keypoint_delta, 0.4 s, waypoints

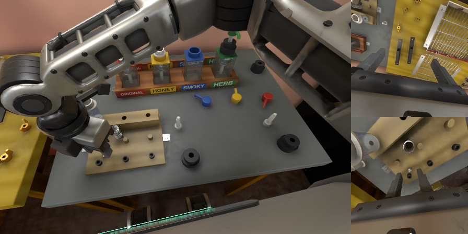R -181 357 147, 0 100 0, 97 0 -25, 35. L -438 104 220, 0 100 0, -98 0 -20, 110. Base. Head -11 56. Camera 1210, 0 83 56, 100 0 0

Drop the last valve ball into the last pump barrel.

R500506500500499499500499501 L500500500 B500500500
